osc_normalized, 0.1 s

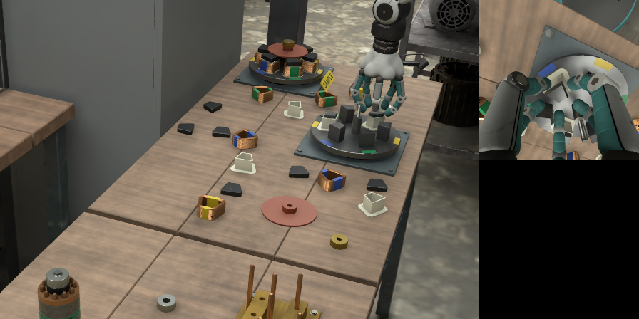R 414 -112 947, 0 -1 -100, 52 85 -1, 46, tips 0 -32 147, 31 -10 147, 18 24 146, -18 24 147, -30 -9 147. Base. Camera 219 1644 1707, 26 -84 -47, -94 -32 6

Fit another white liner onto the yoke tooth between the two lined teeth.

[0.001, -0.019, 0.071, -0.001, -0.001, -0.007, 0.35, 0.000, 0.000, 0.000, 0.000, 0.000, 0.000, 0.000, 0.000, 0.000, 0.000, 0.000, 0.000, 0.000, 0.000, 0.000, 0.000, 0.000, 0.000]
